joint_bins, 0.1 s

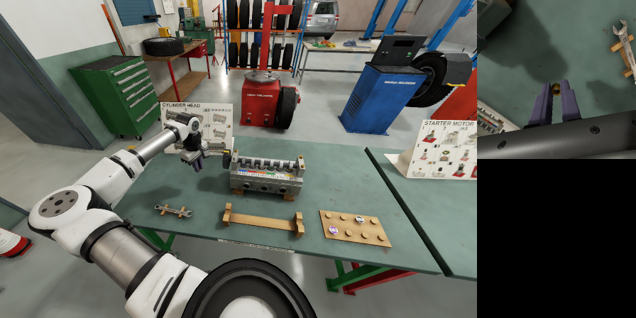R joints -78 94 90 97 86 90 -86, 701 254 948, -1 0 -100, -92 40 1, 13. Torso joints 668. Base. Camera 252 12 1464, 71 10 -69, 14 -99 0

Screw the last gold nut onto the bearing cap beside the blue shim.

133 133 124 129 123 130 99 1 128 128 128 128
